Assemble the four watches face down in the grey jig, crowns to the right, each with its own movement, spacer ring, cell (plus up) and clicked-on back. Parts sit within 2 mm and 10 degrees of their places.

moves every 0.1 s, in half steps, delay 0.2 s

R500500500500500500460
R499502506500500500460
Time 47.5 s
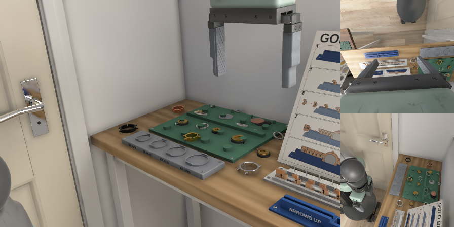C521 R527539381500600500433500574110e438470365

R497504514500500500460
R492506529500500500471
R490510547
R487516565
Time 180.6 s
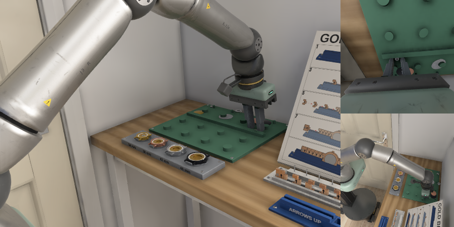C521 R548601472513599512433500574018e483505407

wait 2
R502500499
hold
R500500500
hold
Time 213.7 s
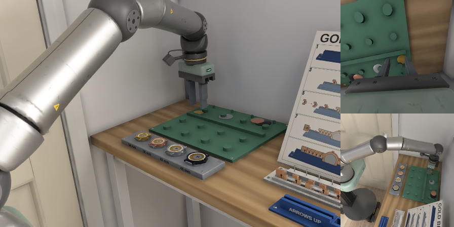C521 R513595510500600500442500582040e472517430

R502512506500502500500
hold
R500502500
hold
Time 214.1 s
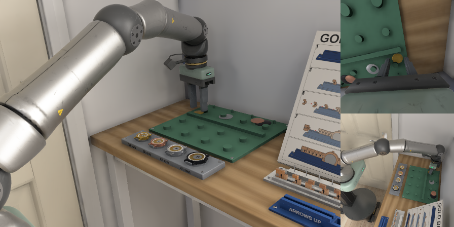C521 R514598513500600500444500583040e472524434

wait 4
R500502500
R498504501
R498508501
R500510500
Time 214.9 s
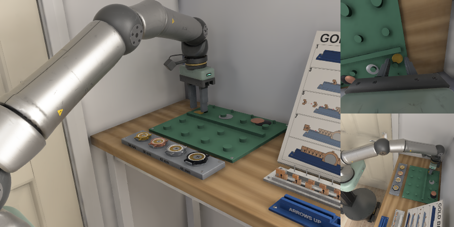C521 R514599513500600500444500583040e472524434

R499510498
R499508498
R500506500
hold
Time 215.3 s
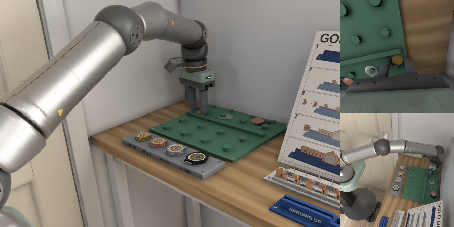C521 R513601513500600500444500583040e472525434

R500502500
R500502500500500500489
hold
hold
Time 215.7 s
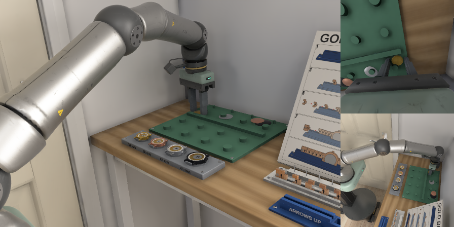C521 R513601513500600500444500583040e472525434

hold
hold
R500502500500500500497
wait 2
R500498500
R500492500
R500480500
R497470495
